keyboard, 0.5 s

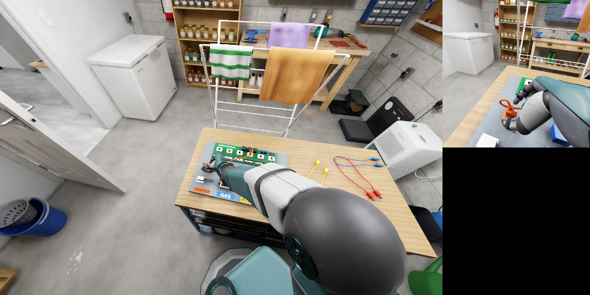R -58 624 373, -56 82 14, 28 3 96, 21, tips 15 22 124, 15 72 125, 6 43 74. Base. Head 58 52. Camera 684, 0 79 62, 100 0 0

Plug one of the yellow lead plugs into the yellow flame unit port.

> d15 r62 s5 e1 x1 thumb 0 1 0
